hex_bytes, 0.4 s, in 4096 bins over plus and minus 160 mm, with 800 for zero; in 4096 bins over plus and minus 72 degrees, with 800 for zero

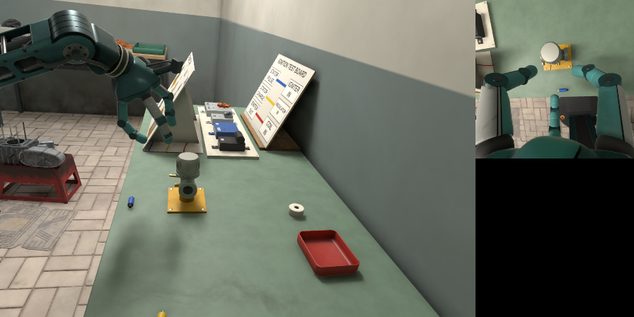R -142 250 667, 39 90 18, -40 34 -85, 65, tips 0 -41 152, 35 20 153, -35 20 153. Base. Camera 1234, 4 41 91, 99 -10 0

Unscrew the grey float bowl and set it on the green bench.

8BD72B8A67037487FA8E9800800800800800800800800800800800800
